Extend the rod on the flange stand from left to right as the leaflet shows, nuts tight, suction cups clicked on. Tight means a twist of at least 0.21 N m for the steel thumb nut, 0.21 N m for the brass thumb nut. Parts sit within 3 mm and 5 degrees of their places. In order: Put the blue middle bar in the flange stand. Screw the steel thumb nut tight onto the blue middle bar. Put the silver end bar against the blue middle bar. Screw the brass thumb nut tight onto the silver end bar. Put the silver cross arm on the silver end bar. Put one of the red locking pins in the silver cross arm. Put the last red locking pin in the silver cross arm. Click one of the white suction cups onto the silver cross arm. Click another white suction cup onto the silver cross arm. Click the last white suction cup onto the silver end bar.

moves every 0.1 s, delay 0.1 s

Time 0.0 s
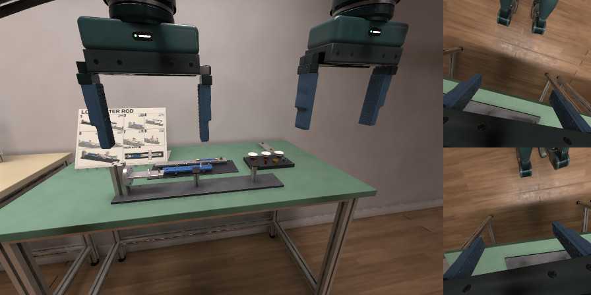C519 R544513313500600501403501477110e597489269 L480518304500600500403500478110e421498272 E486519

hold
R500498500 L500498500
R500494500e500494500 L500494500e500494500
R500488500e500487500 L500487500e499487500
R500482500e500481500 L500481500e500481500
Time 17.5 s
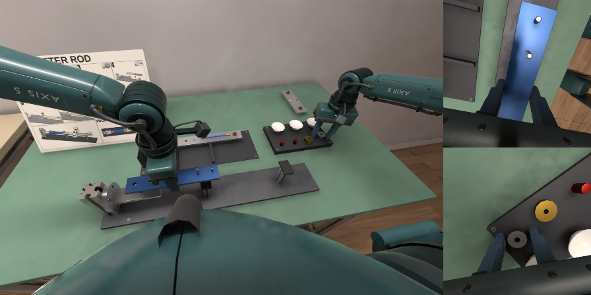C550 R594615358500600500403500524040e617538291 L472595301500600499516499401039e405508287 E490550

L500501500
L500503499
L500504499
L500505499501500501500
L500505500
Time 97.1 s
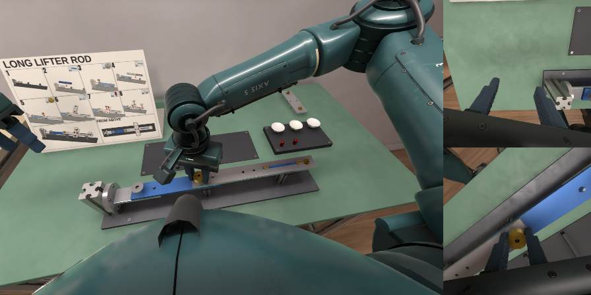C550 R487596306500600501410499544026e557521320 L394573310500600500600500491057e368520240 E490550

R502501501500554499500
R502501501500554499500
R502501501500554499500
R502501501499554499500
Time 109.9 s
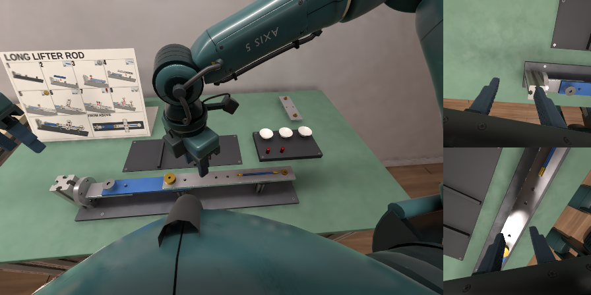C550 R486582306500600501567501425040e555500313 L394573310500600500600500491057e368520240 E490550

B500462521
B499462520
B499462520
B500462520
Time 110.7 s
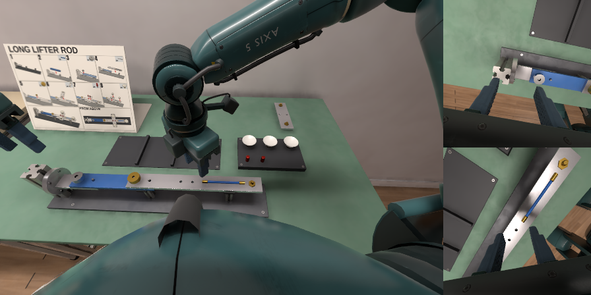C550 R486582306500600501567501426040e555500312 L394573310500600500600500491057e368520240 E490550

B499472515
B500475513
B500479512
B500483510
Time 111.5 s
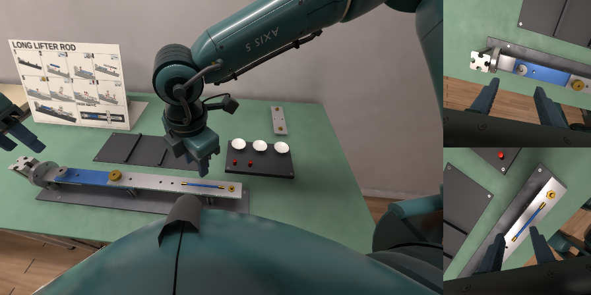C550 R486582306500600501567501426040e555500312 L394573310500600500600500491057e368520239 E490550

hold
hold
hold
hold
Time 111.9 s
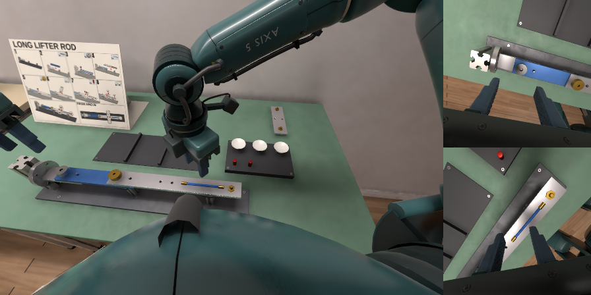C550 R486582306500600501567501425040e555500312 L394573310500600500600500491057e368520240 E490550

hold
R506502506500498500526
R513505514500496500500
R521509524500495500500
R527511531500493500500
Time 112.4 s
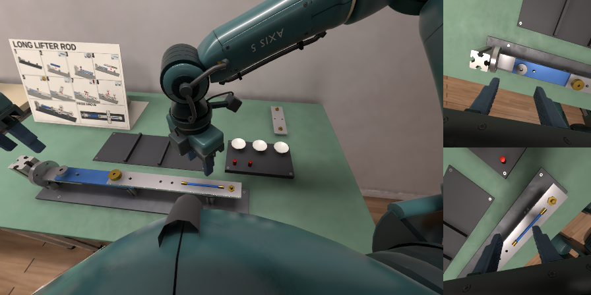C550 R490584310500600501570501428058e561502313 L394573310500600500600500491057e368520240 E490550

R531512535500491500500
R533512537500491500500
R534513538500491500500
R534513538500491500500
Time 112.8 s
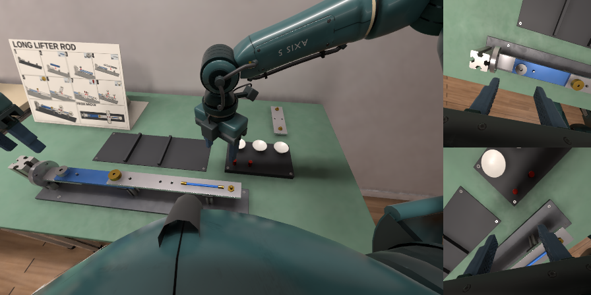C550 R504589325500600501578500437066e575509314 L394573310500600500600500491057e368520240 E490550

R534514538500491500500
R533513538500491500500
R533513538501490500500
R533513538501490500500
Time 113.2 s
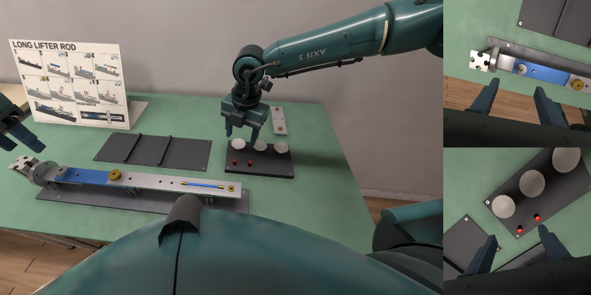C550 R521596343500600500587500451066e585516313 L394573310500600500600500491057e368520240 E490550

R534514538500491500500e512512498
R534514538500491500500e508511499
R533513538501491500500
R533513538501490500500
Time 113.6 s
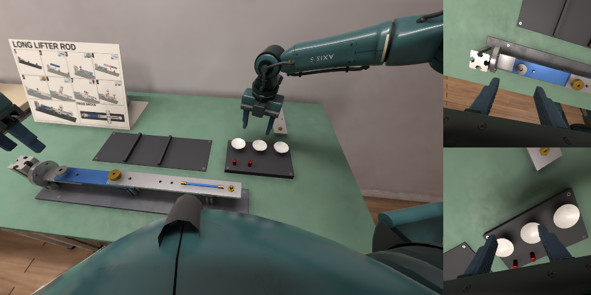C550 R536601359500600500593500463066e589522312 L394573310500600500600500491057e368520240 E490550

R534513538500490500500
R534513538500491500500
R533514538501491500500
R531515536501491499500
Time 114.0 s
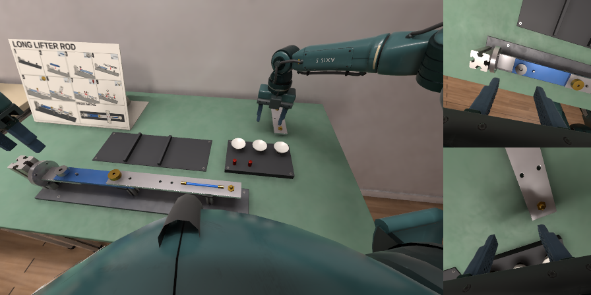C550 R550606373499600499597501474066e588529314 L394573310500600500600500491057e368520240 E490550

R526514531501492499500
R520512524500494500500
R513509516500496500500
R508506510501497500500
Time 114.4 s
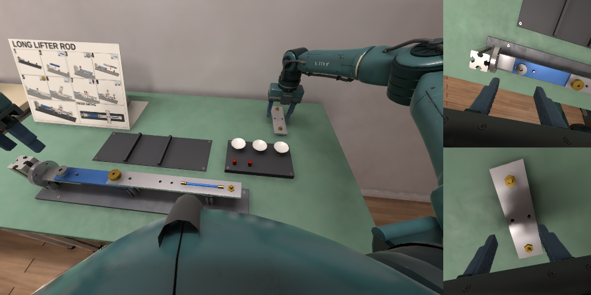C550 R561612385500600499599500485066e582537317 L394573310500600500600500491057e368520240 E490550

R504503505
hold
hold
hold
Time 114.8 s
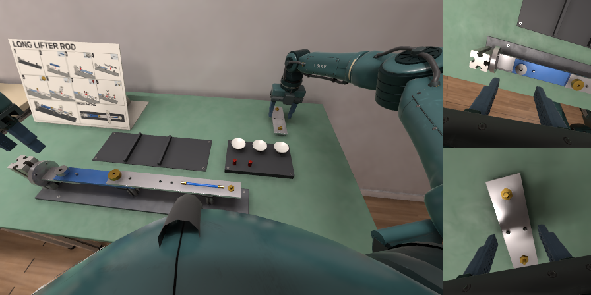C550 R562613387500600500599500487066e582538317 L394573310500600500600500491057e368520240 E490550

hold
R500506501
R500511501
R500512500
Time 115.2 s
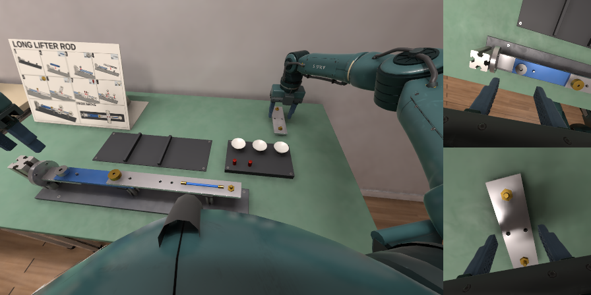C550 R562616387500600500599500487066e581539318 L394573310500600500600500491057e368520240 E490550

R500509500
R500506500
hold
hold
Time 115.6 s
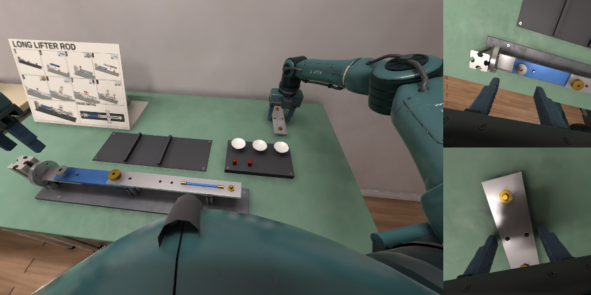C550 R562618387500600500599500487066e580541318 L394573310500600500600500491057e368520240 E490550

hold
R500499500500500500460
R500500500500500500460
R500500500500500500460
R500500500500500500460
R500500500500500500460
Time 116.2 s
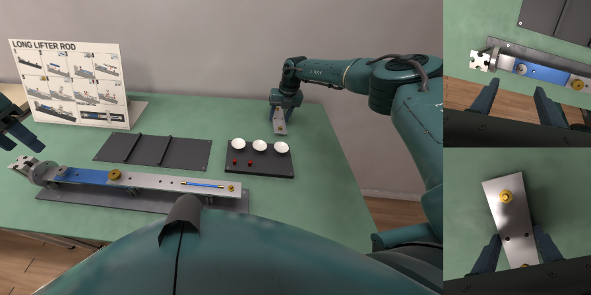C550 R562618387500600500599500487050e580541318 L394573310500600500600500491057e368520240 E490550

R500500500500500500490
R500496500500500500490
R499489499500500500490
R493480494
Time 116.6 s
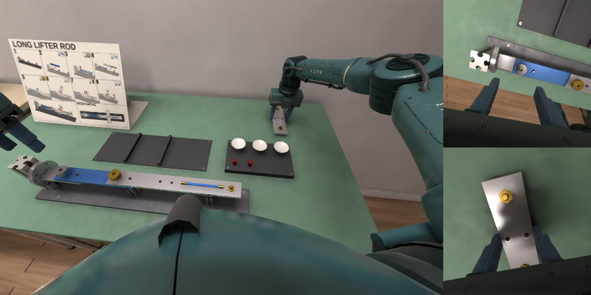C550 R562616387500600500599500487050e581539317 L394573310500600500600500491057e368520239 E490550

R484475485
R475474477
R469474472e510473494
R465476469
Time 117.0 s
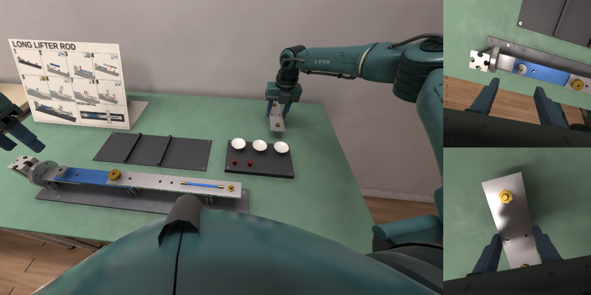C550 R552606378500600501599500487050e586530315 L394573310500600500600500491057e368520240 E490550

R463480467
R462484466
R462487466
R461488465
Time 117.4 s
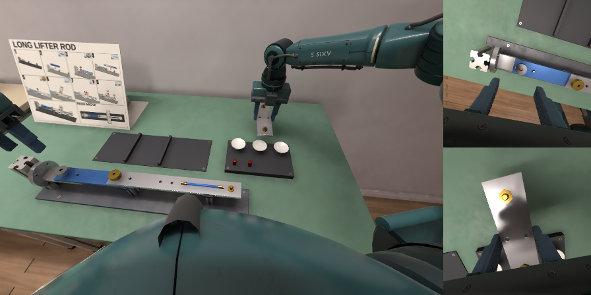C550 R534598362500600500599500487050e587522314 L394573310500600500600500491057e368520240 E490550

R460488465
R461488466
R461489466
R462489466e479486503
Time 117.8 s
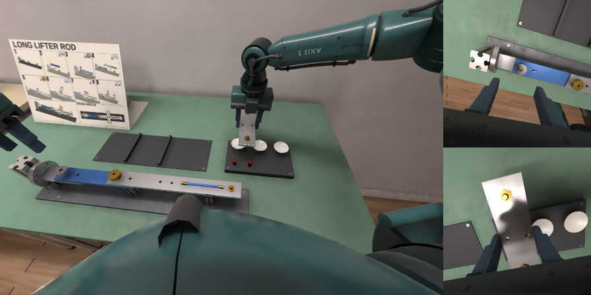C550 R516594348500600500599500487050e581518315 L394573310500600500600500491057e368520240 E490550

R462489465
R461489465
R461489466
R462490466
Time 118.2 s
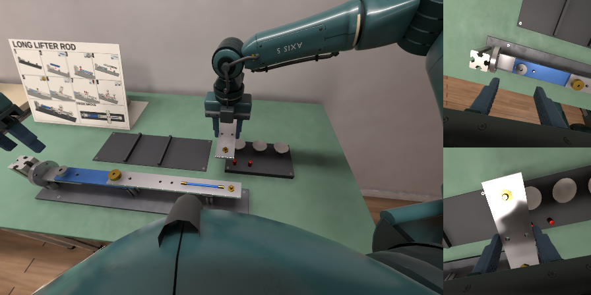C550 R499589333500600501599500487050e570512316 L394573310500600500600500491057e368520240 E490550

R461491465
R461494465
R461497466
R461499465
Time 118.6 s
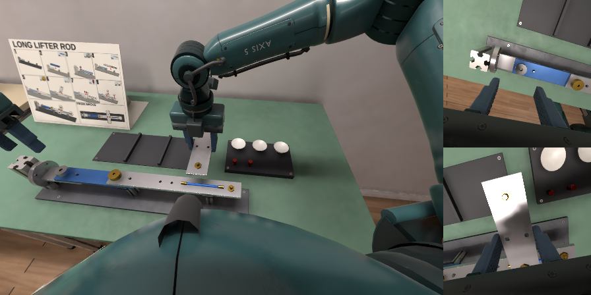C550 R484587320500600500599500487050e555509317 L394573310500600500600500491057e368520240 E490550

R461500465
R465503469e461498494
R472508475e468501494
R481510483e477504496
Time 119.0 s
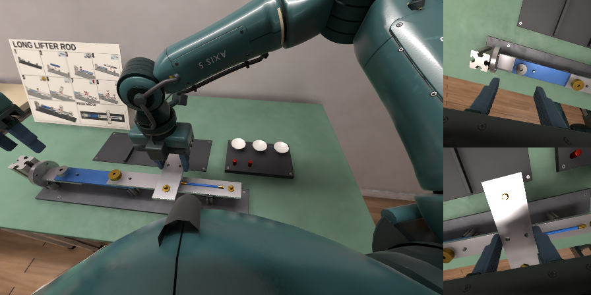C550 R469589307500600501599500487050e539509315 L394573310500600500600500491057e368520240 E490550

R488509489
R494506495
R498503498
hold
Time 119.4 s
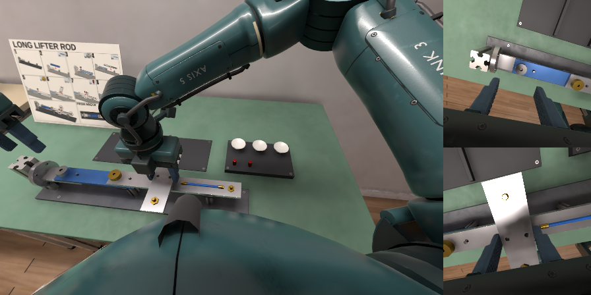C550 R466592304500600500599500487050e534511314 L394573310500600500600500491057e368520240 E490550

hold
R500500499
R500502499
R500503498
R500504499
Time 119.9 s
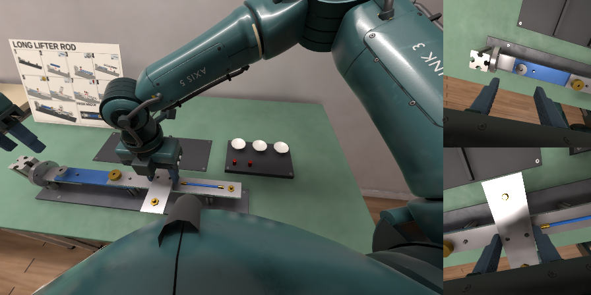C550 R465593304500600500599500487050e534511314 L394573310500600500600500491057e368520240 E490550

R500504500
R500505500
R500505500
R500504500
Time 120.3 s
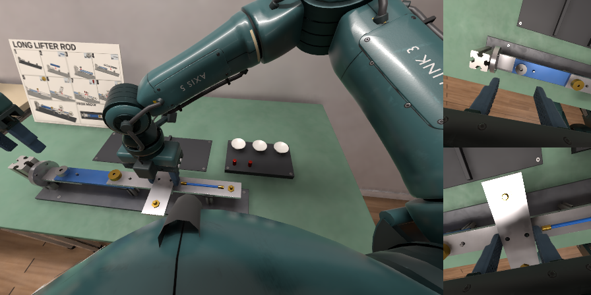C550 R466596304500600501599500487050e534512315 L394573310500600500600500491057e368520240 E490550

R500503500
hold
hold
R500500500500501500514
R500500500500501500505
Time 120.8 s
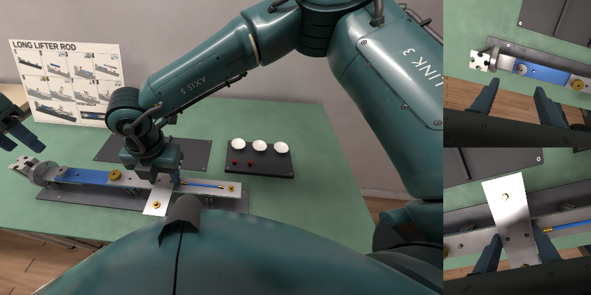C550 R465596304500600501599500486053e533513315 L394573310500600500600500491057e368520240 E490550

hold
hold
hold
R500495500
R501489500
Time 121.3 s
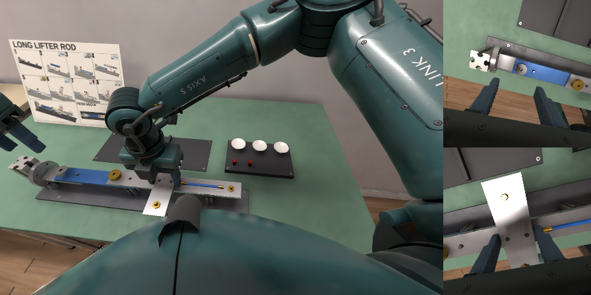C550 R465596304500600500599500486055e534512315 L394573310500600500600500491057e368520240 E490550

R506483503500499500500
R514481508500498500500
R527484516500497500500
R537489522500496500500
